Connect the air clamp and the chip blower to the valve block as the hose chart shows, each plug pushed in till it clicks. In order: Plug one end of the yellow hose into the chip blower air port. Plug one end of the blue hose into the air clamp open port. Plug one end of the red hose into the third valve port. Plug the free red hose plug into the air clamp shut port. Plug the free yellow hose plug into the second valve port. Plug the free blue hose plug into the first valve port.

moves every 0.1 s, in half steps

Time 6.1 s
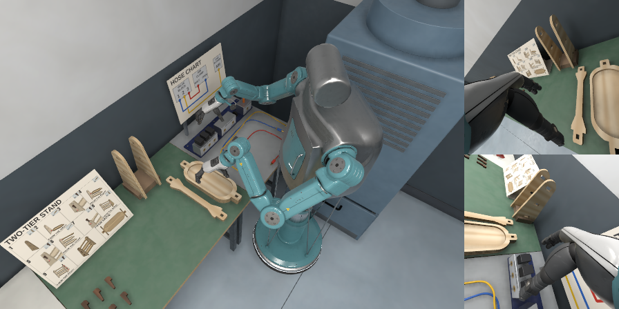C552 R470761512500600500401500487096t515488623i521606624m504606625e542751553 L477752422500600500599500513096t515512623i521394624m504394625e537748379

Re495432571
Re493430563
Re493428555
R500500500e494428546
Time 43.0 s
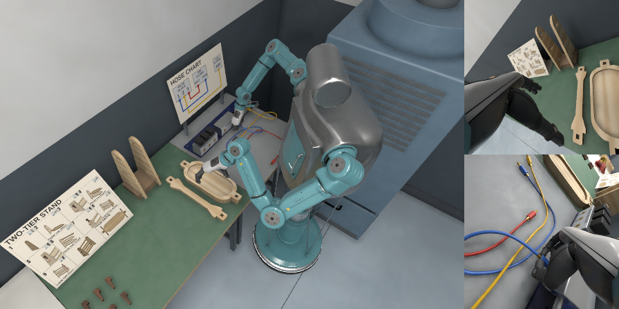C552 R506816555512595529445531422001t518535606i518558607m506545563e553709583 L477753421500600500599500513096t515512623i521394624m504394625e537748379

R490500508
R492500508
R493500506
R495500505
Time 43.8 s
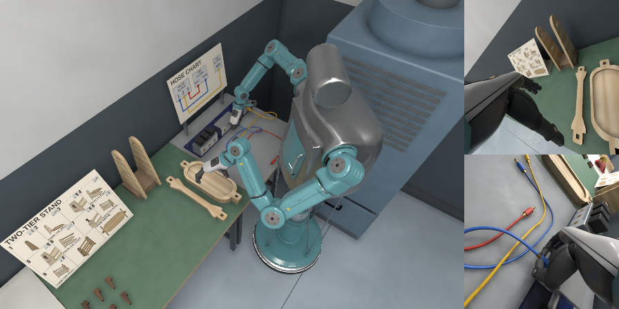C552 R504816557512595529445531422001t519535606i518558607m506545563e552709582 L477753421500600500599500513096t515512623i521394624m504394625e537748379

R493498506t501519488
R491498506
R488498509
R485500514
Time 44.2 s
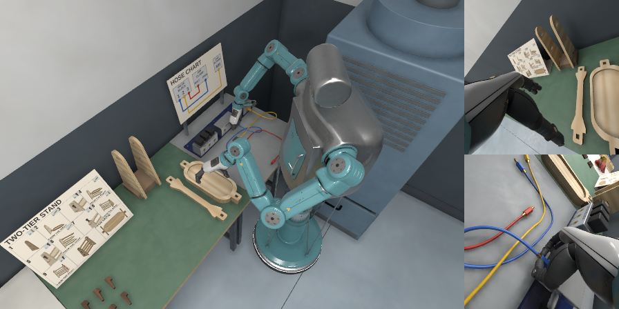C552 R503816557512595529445531422001t519535606i518558607m506545563e552710582 L477753421500600500599500513096t515512623i521394624m504394625e537748379

R485500514
R485498514
R483498514
R481498514
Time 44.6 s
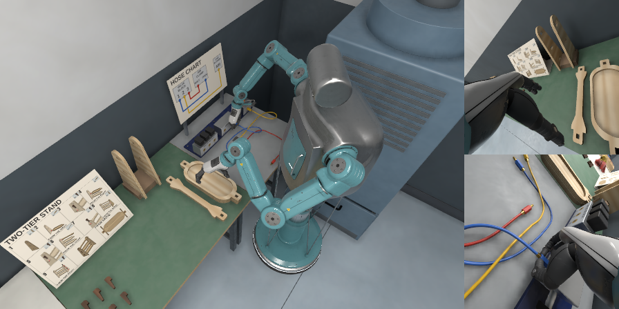C552 R502816558513595529446531422001t519535606i519558607m506545563e551710582 L478752421500600500599500513096t515512623i521394624m504394625e537748379

R481498514
R481496516
R481496516
hold
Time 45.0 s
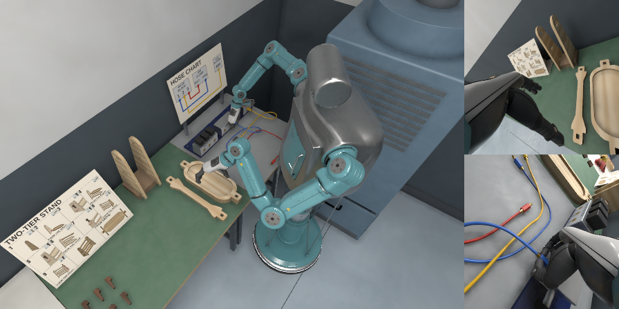C552 R501816559513595529446531422001t520535606i519558607m506545563e551710582 L477752421500600500599500513096t515512623i521394624m504394625e537748379

hold
hold
R490498508
R495498503
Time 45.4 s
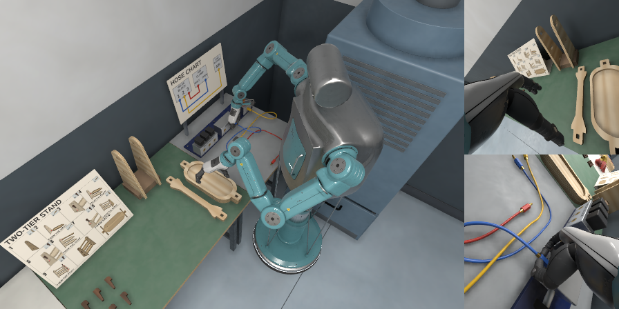C552 R501816559513595529446531422001t520535606i519558607m506545563e551710582 L478752421500600500599500513096t515512623i521394624m504394625e537748379

R500498500
R503498495
hold
R502498498
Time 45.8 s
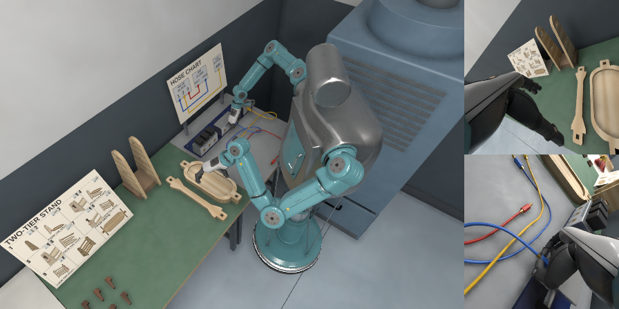C552 R502816558512595529445531422001t518535606i518558607m506545563e551710582 L477753422500600500599500513096t515512623i521394624m504394625e537748379

R502498498
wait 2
R500498498t501510494i502490494
Rt501500500i500499500
Rt500499500i500501500
R500498500t500499500i500501500
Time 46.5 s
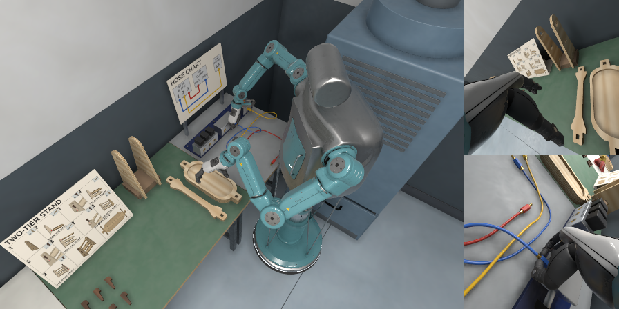C552 R502816558512595529445531422004t519533607i518559608m506545563e551710582 L477753421500600500599500513096t515512623i521394624m504394625e537748379

Rt500499499i500502499
R500498500t500498500
Rt499493501i499506500m500499504
Ri499506500m500499506
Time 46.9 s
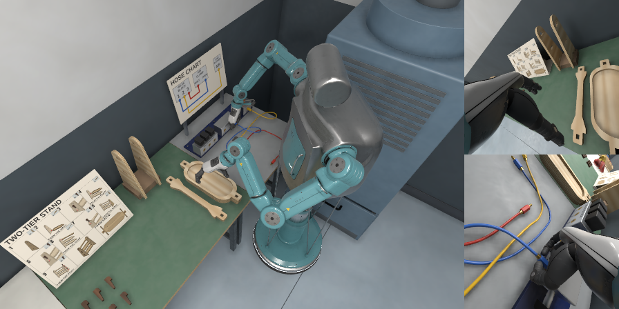C552 R502816558512595529445531422010t518529607i518564607m506544565e552710582 L477753421500600500599500513096t515512623i521394624m504394625e537748379

Rt499497499i499504500m500500506
Rt500500499i500501500m500500506
Rm500500505
R502496500m500499504
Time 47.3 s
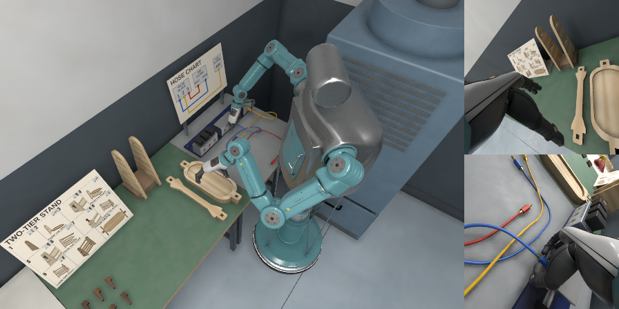C552 R502816558512595529445531422013t518527606i517566607m506544572e552710582 L477753421500600500599500513096t515512623i521394624m504394625e537748379

R505488497
R512474491500502500500
R522458487500506500500m500500501
R531448481498514500500
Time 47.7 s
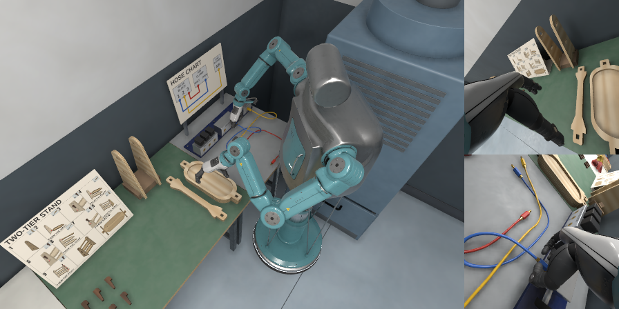C552 R505809556513595528443531424012t518527606i517566607m506543574e555706584 L477753421500600500599500513096t515512623i521394624m504394625e537748379

R538448475494524501500
R543458474493536504500
R545470474491548504500
R547480473491556504500
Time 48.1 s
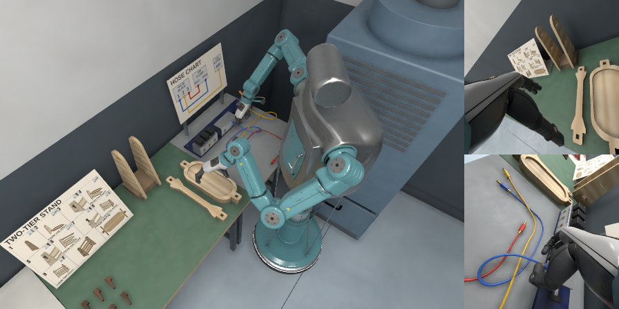C552 R514801551517597519423525442012t518527606i517566607m506543574e564698586 L477753421500600500599500513096t515512623i521394624m504394625e537748379

R550484475489558506500
R550486475490558508500e544486505
R550488475492558508500e546498502
R547496473494558510500e533510501
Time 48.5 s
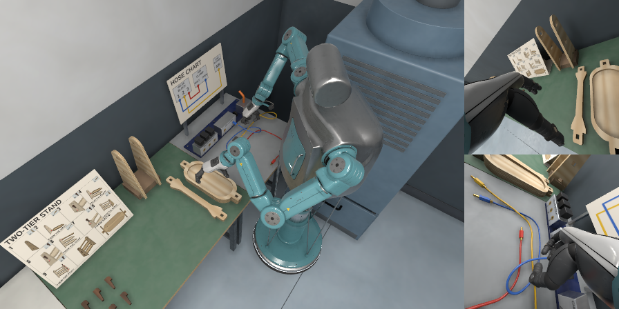C552 R525799545517598506405518476012t518527606i517566607m506543574e573695587 L477753421500600500599500513096t515512623i521394624m504394625e537748379

R547506473494558511500e511510502
R547514473494558511500e477516499
R548522475496558511500e446530497
R547526473497558513500
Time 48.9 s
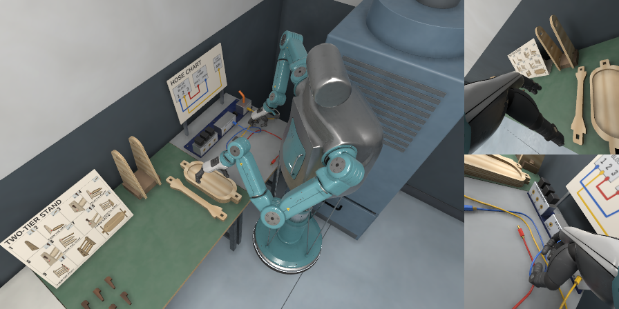C552 R534802539509600498402510517012t518527606i517566607m506543574e570699587 L477753421500600500599500513096t515512623i521394624m504394625e537748379

R547528471499558513500
R545524474501554512500e431586476
R540522477500548510500e458586474
R535518482502538508500e479574478
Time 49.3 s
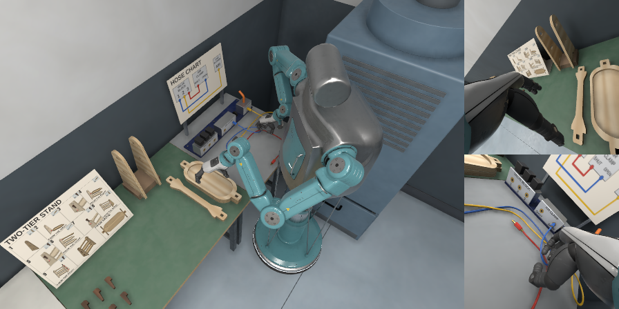C552 R543807534500600495414502551012t518527606i517566607m506543574e556715583 L477753421500600500599500513096t515512623i521394624m504394625e537748379

R520512489503526505500
R511508494503514503500
hold
R502502500
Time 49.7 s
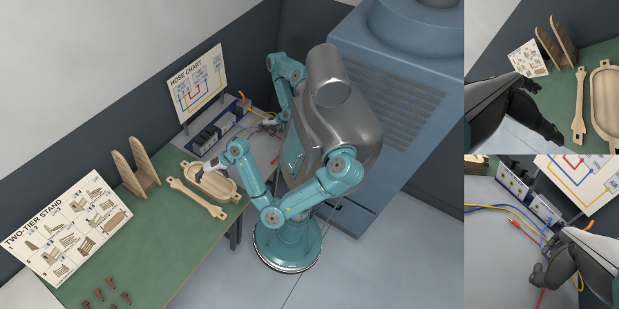C552 R545808533497600496419500558012t518527606i517566607m506543574e554722580 L477753421500600500599500513096t515512623i521394624m504394625e537748379

hold
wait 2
B499504500
B497516501
B493531501
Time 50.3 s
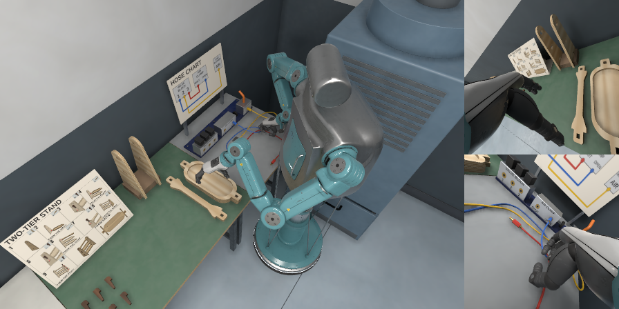C552 R546809531497600496419500558012t518527606i517566607m506543574e555722577 L478753420500600499599500514096t515512623i521394624m504394625e538748376

B490543502
B489551502
B489553502
B490548502
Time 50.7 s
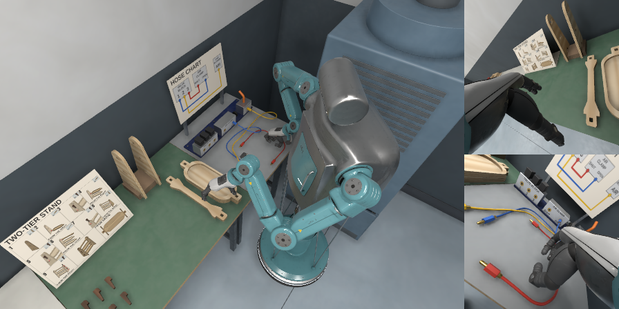C552 R553808510497600496418500558012t518527606i517566607m506543574e562722557 L486753398500600500599500514096t515512623i521394624m504394625e546748356

B492537502
B495523501
hold
hold
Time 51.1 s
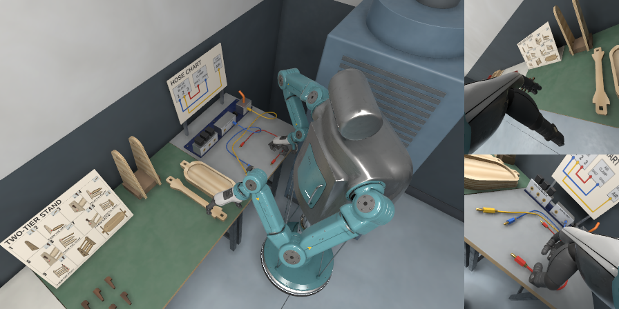C552 R557808498497600497418499557012t518527606i517566607m506543574e565723546 L490753386500600500599500514096t515512623i521394624m504394625e550748345

hold
hold
hold
hold
